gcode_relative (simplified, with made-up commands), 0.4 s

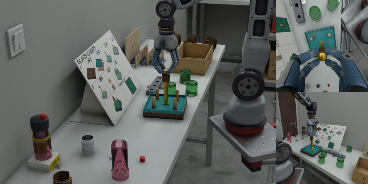R 600 -156 1006, 0 1 -100, -77 64 0, 14, tips 19 -15 147, 18 15 147, -18 15 147, -18 -15 147. Base. Camera 1241 1463 1672, -28 -87 -40, -95 31 -2

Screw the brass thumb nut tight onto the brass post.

G91 G1 X0.0 Y0.0 Z0.0 A0.0 B0.0 C-0.9 S3.9
M100 (thumb) -0.2 4.9 -0.2
M100 (index) 0.0 -5.1 0.0
M100 (middle) 0.0 -4.7 0.1
M100 (ring) 0.0 4.9 0.1
